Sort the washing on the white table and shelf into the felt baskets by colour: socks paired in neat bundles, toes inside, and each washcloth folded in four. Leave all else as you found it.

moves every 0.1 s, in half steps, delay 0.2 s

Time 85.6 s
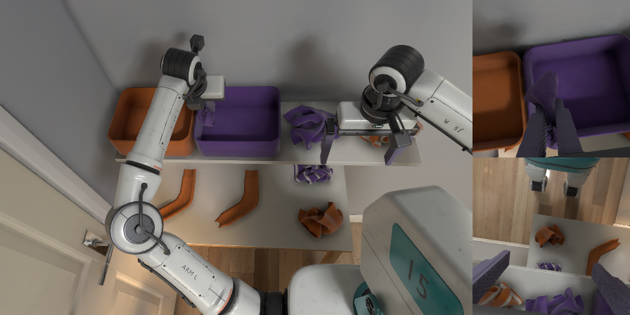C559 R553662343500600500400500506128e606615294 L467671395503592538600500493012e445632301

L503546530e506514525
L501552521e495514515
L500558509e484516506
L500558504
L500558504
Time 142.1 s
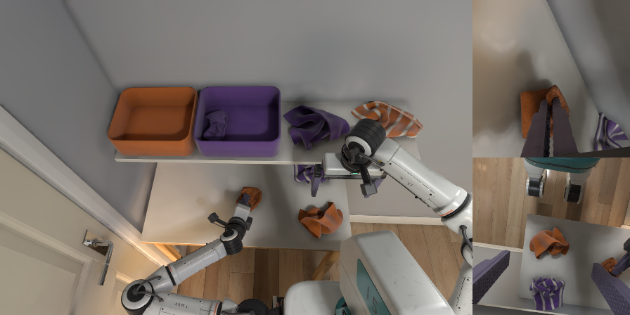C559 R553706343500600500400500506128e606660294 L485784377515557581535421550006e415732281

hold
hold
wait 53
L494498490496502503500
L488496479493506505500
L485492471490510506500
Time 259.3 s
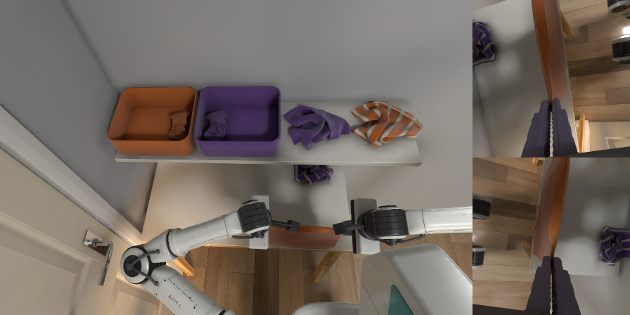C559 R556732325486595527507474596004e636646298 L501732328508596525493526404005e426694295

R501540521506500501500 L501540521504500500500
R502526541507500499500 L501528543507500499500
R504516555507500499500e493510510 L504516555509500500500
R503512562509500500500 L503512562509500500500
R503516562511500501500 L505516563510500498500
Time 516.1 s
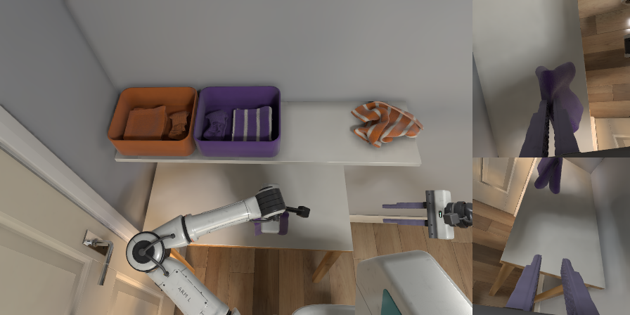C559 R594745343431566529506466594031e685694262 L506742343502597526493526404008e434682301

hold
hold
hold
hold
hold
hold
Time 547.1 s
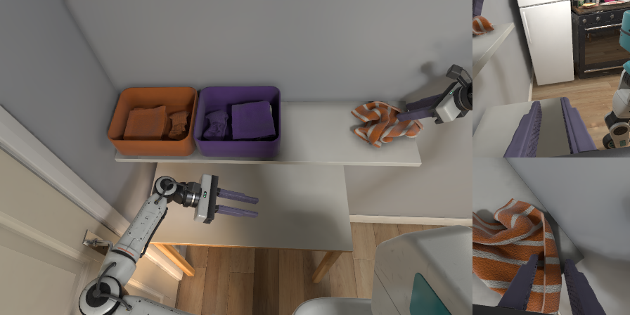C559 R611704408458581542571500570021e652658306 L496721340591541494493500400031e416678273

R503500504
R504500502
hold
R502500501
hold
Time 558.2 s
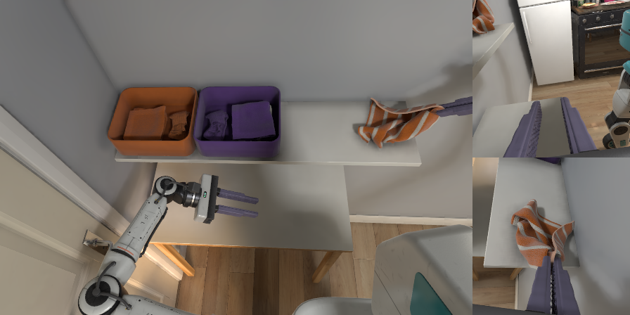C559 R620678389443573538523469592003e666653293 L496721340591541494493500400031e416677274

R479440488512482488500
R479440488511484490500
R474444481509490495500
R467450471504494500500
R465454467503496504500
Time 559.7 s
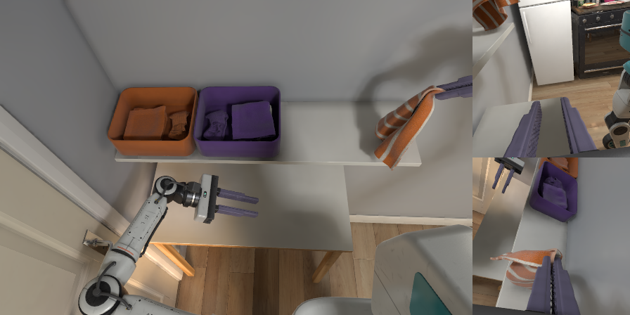C559 R593637367439570537506458591003e659635288 L496721340591541494493500400031e416678274

R456498452493500497500
R455500451493500497500
R455500451493500497500
R455500451493502497500e491478487
R455500451493502497500
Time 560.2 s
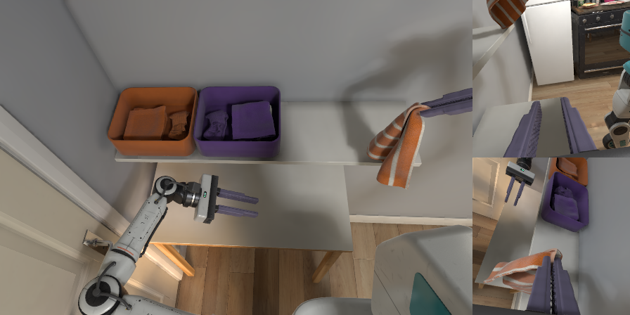C559 R581636353441574533506463593003e658632285 L496721340591541494493500400031e416678274

R455500451493500497500
R456504454492500494500
R456520467490502489500
R456538481487504480500
R459548489484506477500
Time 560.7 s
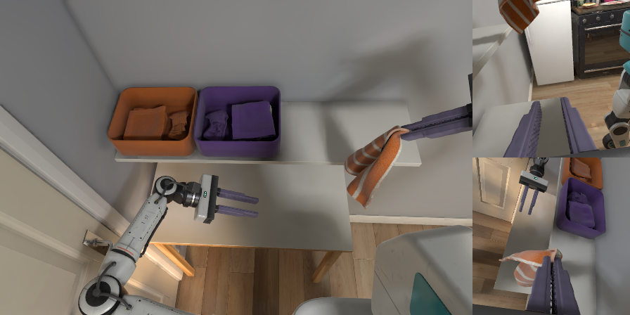C559 R568638341446580528506470595003e653626284 L496721340591541494493500400031e416678274

R460548492484506477500
R460548492486504478500
R459548489486504478500e434478517
R459548489487506476500
R461548490487506476500
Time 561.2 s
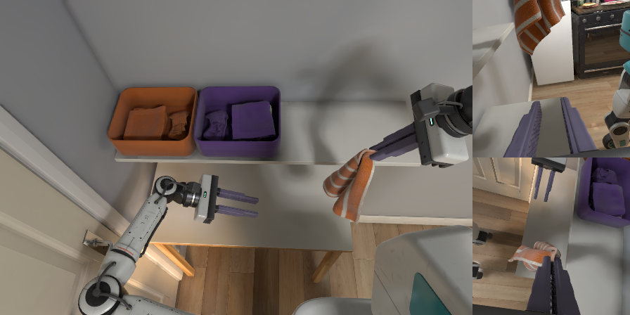C559 R556651338467593518505483598003e637619290 L496721340591541494493500400031e416678274

R466552492487504476500
R475556497487502476500
R478558500489502477500
R479560501489502477500
R484554501491502478500
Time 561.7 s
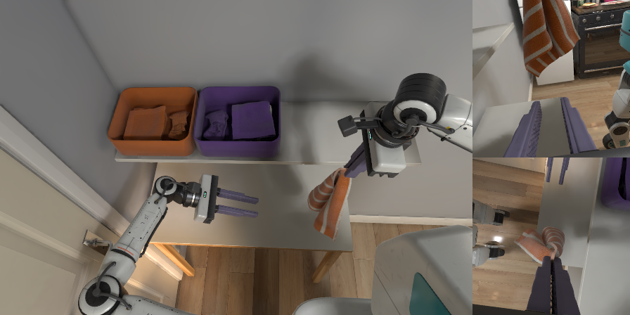C559 R548666337490599507506494600003e617619296 L496721340591541494493500400031e416678274

R486546502493500481500
R488534501494500484500
R493526501494500488500
R496514500498500495500
hold
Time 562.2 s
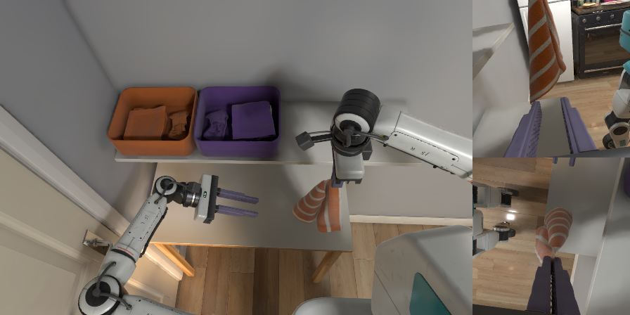C559 R544678337508600500506500600003e603623300 L496721340591541494493500400031e416678274

hold
hold
hold
hold
hold
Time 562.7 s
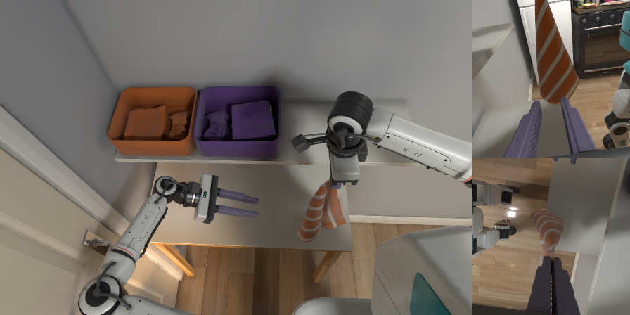C559 R544678337508600500506499600003e603623300 L496721340591541494493500400031e416678274

hold
hold
hold
hold
hold
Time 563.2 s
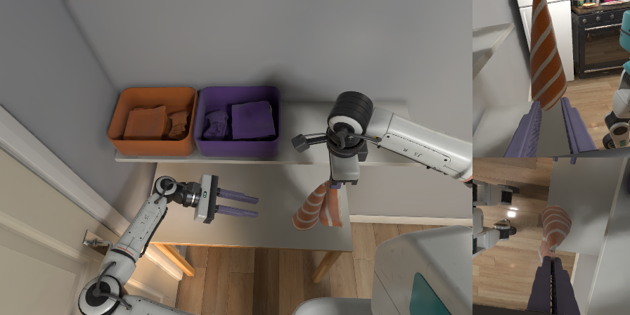C559 R544678337508600500506499600003e603623300 L496721340591541494493500400031e416678274

hold
hold
hold
hold
hold
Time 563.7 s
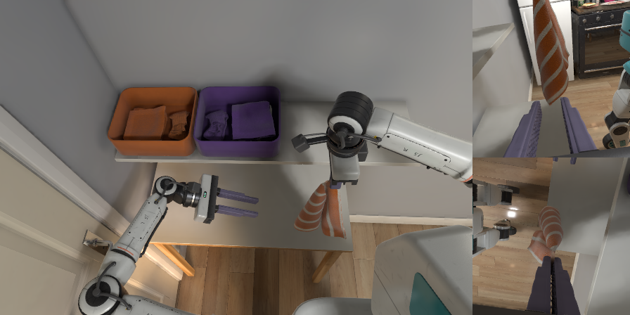C559 R544678337508600500506499600003e603623300 L496721340591541494493500400031e416678274

hold
hold
hold
hold
hold
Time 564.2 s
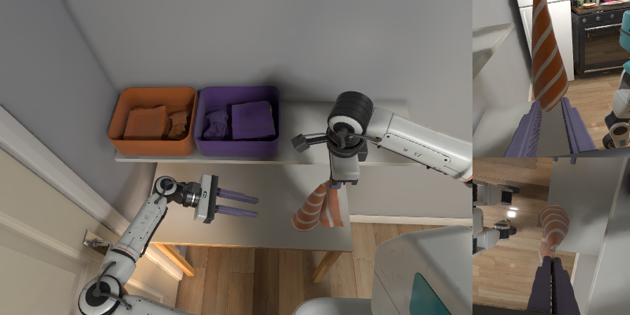C559 R544678337508600500506499600003e603623300 L496721340591541494493500400031e416678274

hold
hold
hold
hold
hold
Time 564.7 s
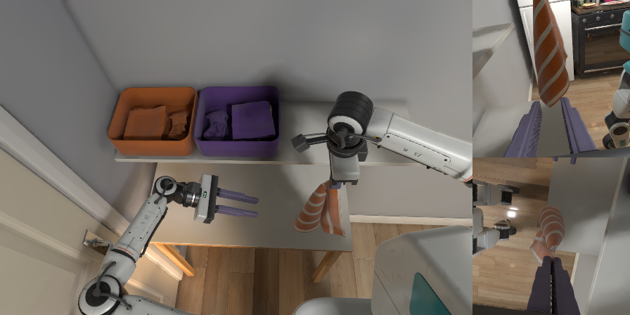C559 R544678337508600500506499600003e603623300 L496721340591541494493500400031e416678274

hold
hold
hold
hold
hold
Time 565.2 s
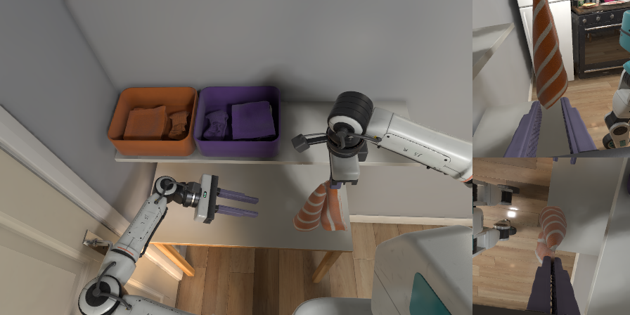C559 R544678337508600500506499600003e603623300 L496721340591541494493500400031e416678274

hold
hold
hold
hold
hold
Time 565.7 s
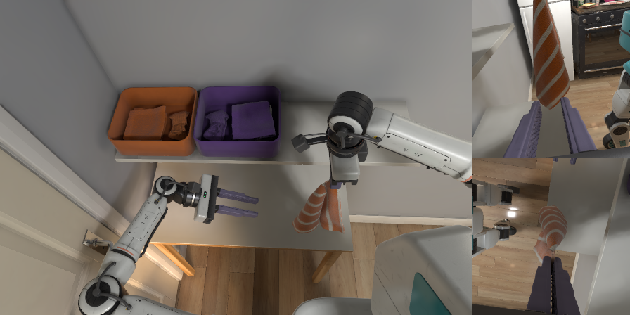C559 R544678337508600500506499600003e603623300 L496721340591541494493500400031e416678274

hold
hold
hold
hold
hold
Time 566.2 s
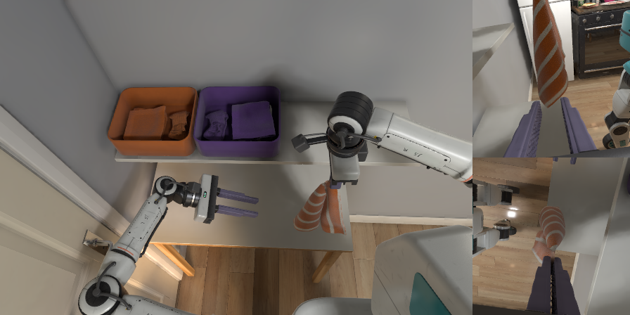C559 R544678337508600500506499600003e603623300 L496721340591541494493500400031e416678274

hold
hold
hold
hold
R500500500498508499500
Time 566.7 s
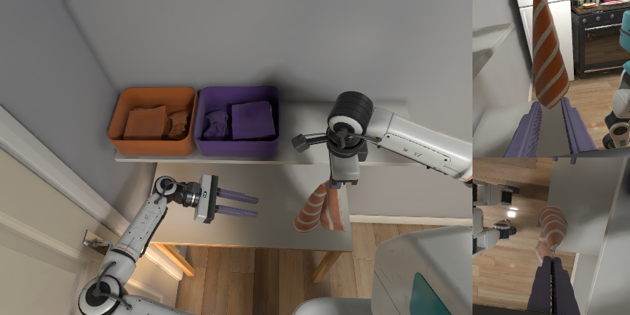C559 R544678337508600500506499600003e603623300 L496721340591541494493500400031e416678274

R502500501498516499500 L503500499
R503500499500520500500 L504498500501500498500
R503500499500526500500e499490493 L504498500
R503500499500528500500 L504500500
R501500498500528500500 L504500500498500499500
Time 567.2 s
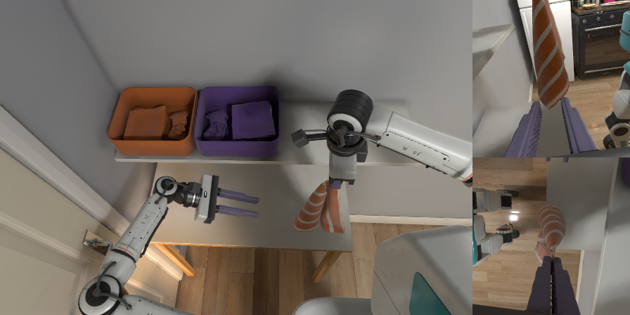C559 R544678337508600498522500598003e602623299 L497721340591540494493501400031e416677274

R502500501500528500500 L504500500499500497500
R502500501500530500500 L504500500
R501500498500530500500 L505500498
R501500498500528500500 L505500498
R503500499500528500500 L504500500501500498500
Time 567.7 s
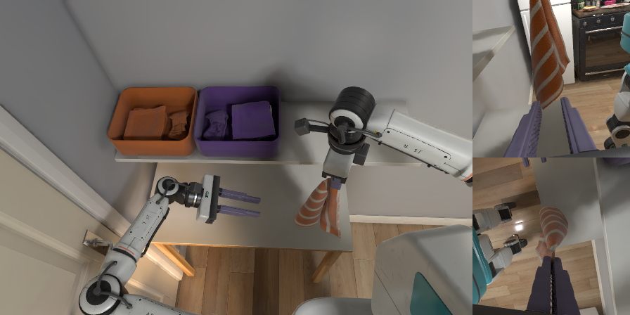C559 R545678337508600496548500588003e602622299 L498721340592539494493500400031e416678274

R502498501500528500500 L504500500499500497500
R502498501500528500500 L504498500
R503500499500528500500 L504498500
R503500499502528501500 L504498500501500498500
R503500499502528501500 L504500500
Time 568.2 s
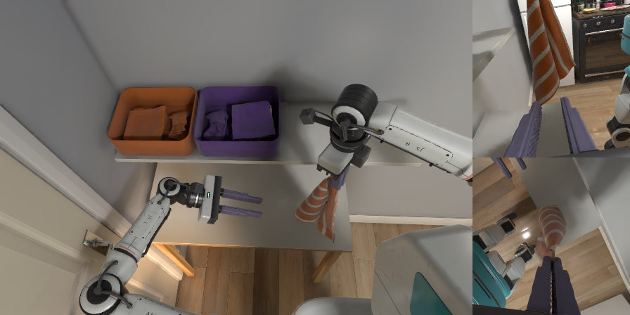C559 R545678337506600494570500572003e602621298 L499721340592538494493500400031e416678274

R501500498500530500500 L505500498
R500500500498530499500 L504500500
R502500501500528500500e497494492 L504500500499500497500
R502500501500528500500 L504498500
R502498501500528500500 L504498500
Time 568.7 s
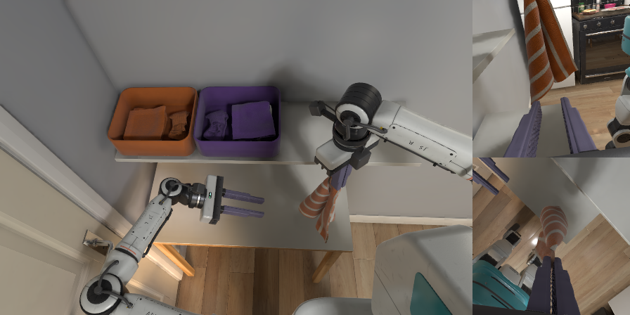C559 R546678336504600493587500550003e603620297 L501721340593536494493500400031e416678275

R501500498500528500500 L504498500501500498500
R503500499500528500500 L504500500
R503500499500528500500 L503500499
R502500501500528500500 L504500500
R502500501500528500500 L504500500499500497500
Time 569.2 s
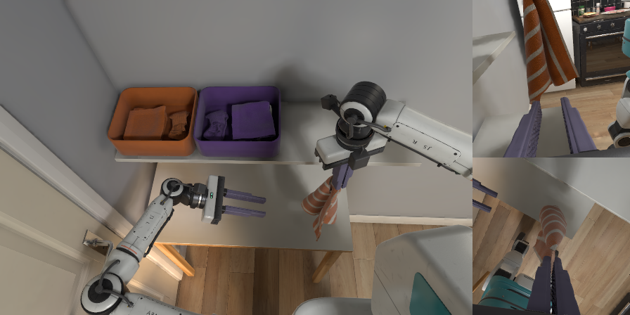C559 R546678336502600492597500524003e603618295 L502720340593535494493500400031e416678275

R502500501500530500500 L504500500
R500500500500530500500 L504500500
R500500500500528500500 L505500498
R503500499500528500500 L504500500501500498500
R503500499500528500500e502490487 L504500500
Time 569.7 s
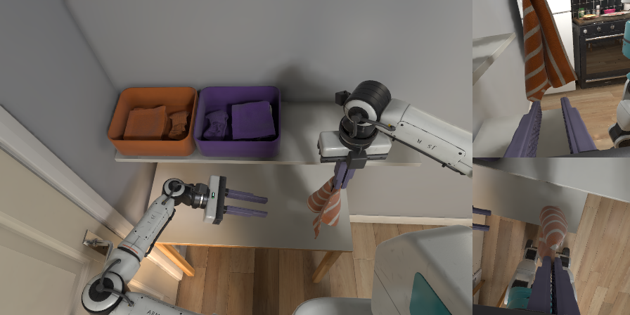C559 R546678337500600491600500496003e604617294 L503720340594534494493500400031e416679275

R502500501500528500500
R500498500500528500500 L503498499
R500500500500528500500 L504498500499500497500
R502500501500528500500 L504498500
R502500501500528500500 L504500500
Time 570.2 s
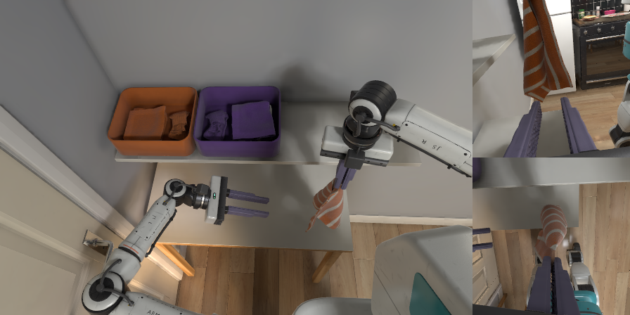C559 R547678336497600492595500469003e604615292 L505720340594532494493500400031e416679276

R502500501500528500500 L505500498
R502500501500528500500 L505500498501500498500
R502500501500526500500 L504500500
R502498501500522500500 L504498500
R502498501500518500500e509498500
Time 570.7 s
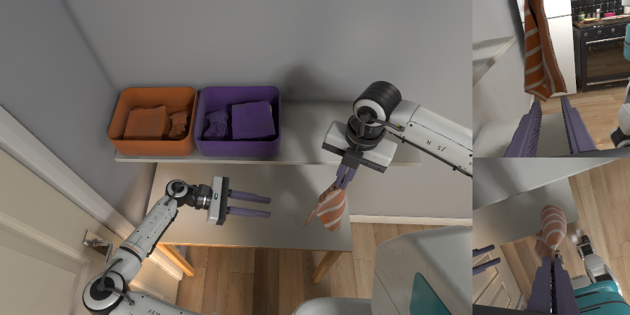C559 R547678337495600493584500446003e605614290 L506720340595531494493501400031e417679276

R501500498500512500500 L502500501
R500502500500506500500
R500500500 L500500500498500499500
hold
hold
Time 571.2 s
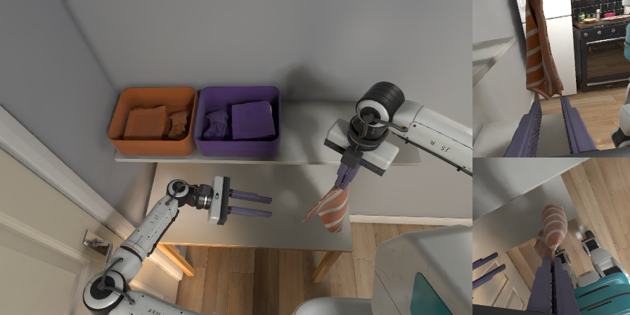C559 R548678337494600493578500437003e606613290 L506720340595531494493500400031e417679276

hold
hold
hold
hold
hold
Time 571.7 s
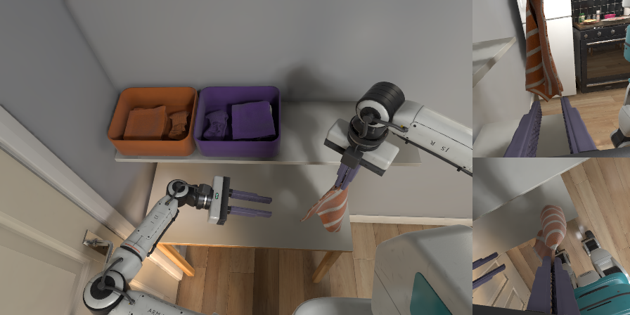C559 R548678337494600493578500438003e606613290 L506720340595531494493500400031e417679276

hold
hold
hold
hold
hold
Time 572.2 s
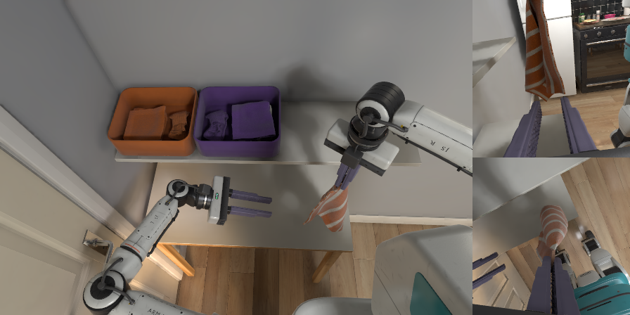C559 R548678337494600493578500438003e606613290 L506720340595531494493500400031e417679276

hold
hold
hold
hold
hold
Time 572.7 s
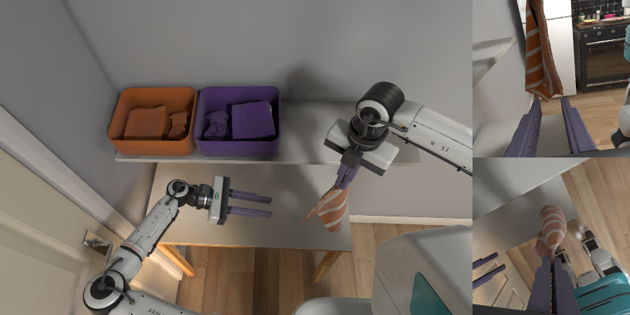C559 R548678337494600493578500438003e606613290 L506720340595531494493500400031e417679276

hold
hold
hold
hold
hold
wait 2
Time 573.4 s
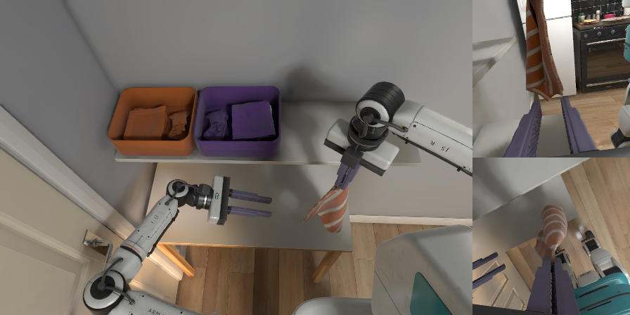C559 R548678337494600493578500438003e606613290 L506720340595531494493500400031e417679276

hold
hold
hold
hold
hold
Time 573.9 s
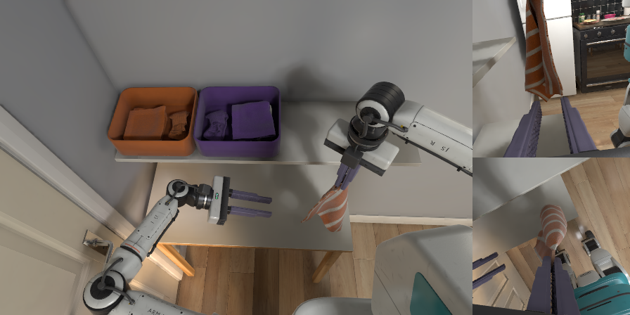C559 R548678337494600493578500438003e606613290 L506720340595531494493500400031e417679276

hold
hold
hold
L507504495501496498500
L516510490503490495500
L522514486502484492500
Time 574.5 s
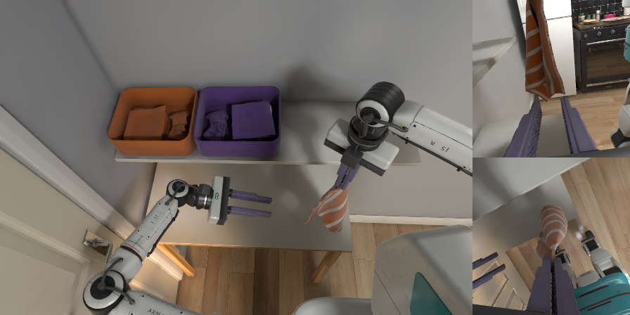C559 R548678337494600493578500438003e606613290 L506720340595531494494500400031e416679275

L526514484502480492500
L529516481502478492500
L529516481501478489497
L528516483501480489500
L528516483503480490500
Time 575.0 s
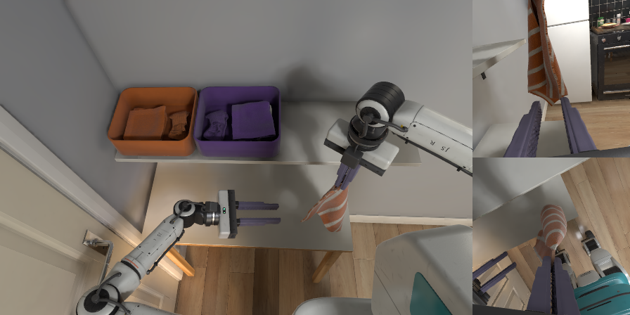C559 R548678337494600493578500438003e606613290 L514724335597523511511502401031e414679267

L526516484502482492500
L520514485501484494500
L517510488501488494500
L513508491502492496500
L507504495501496498500
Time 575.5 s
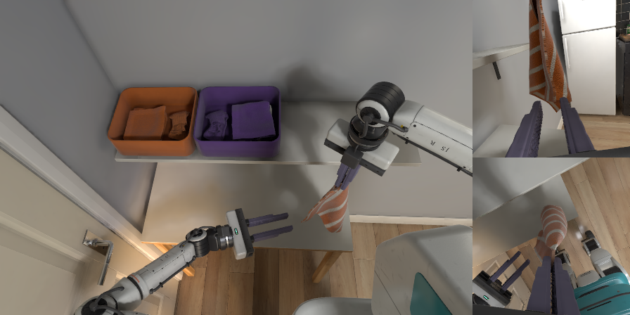C559 R548678337494600493578500438003e606613290 L521728331595515528528501404028e413680263

hold
hold
hold
hold
hold
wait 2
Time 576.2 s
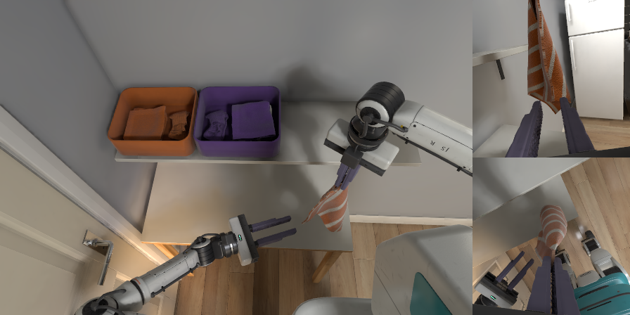C559 R548678337494600493578500438003e606613290 L522729330594514531531501405028e413680263

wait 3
L511502505
L522504509500500500496
L531504510
L532506511500500500494
L534506512
L534504512
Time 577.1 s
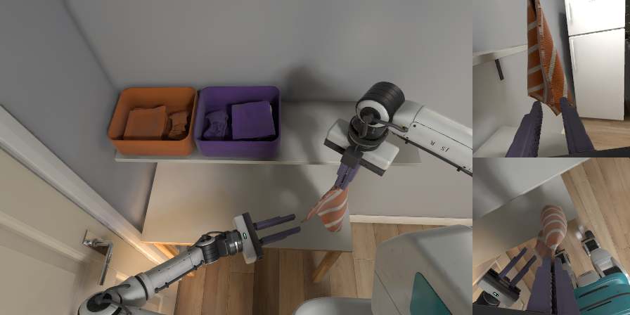C559 R548678337494600493578500438003e606613290 L527729332594514531531501405022e415683269

L528504511
L521504508
L512502503
hold
hold
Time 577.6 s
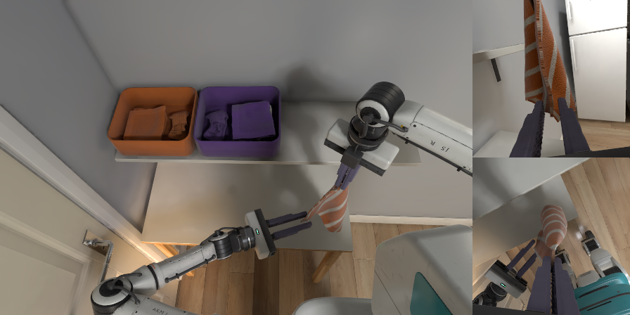C559 R548678337494600493578500438003e606613290 L535731334594514530531501405022e417687275

hold
L500500500500500500490
hold
hold
hold
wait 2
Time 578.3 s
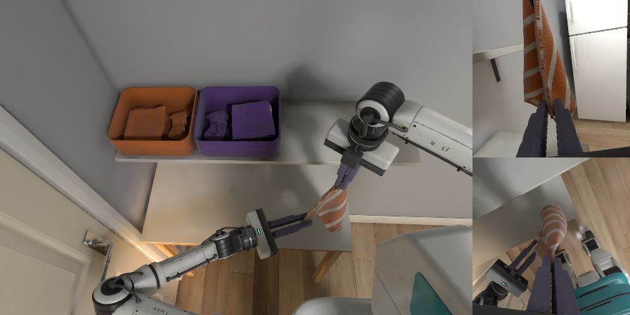C559 R548678337494600493578500438003e606613290 L535731335594514531531501405012e417687275

hold
hold
L500500500500498500497
hold
hold
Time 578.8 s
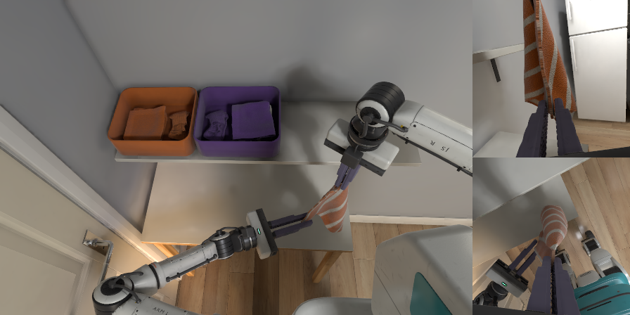C559 R548678337494600493578500438003e606613290 L535731335594514531531501405012e417687274

hold
hold
L500500500500502500497
hold
L500500500500500500500
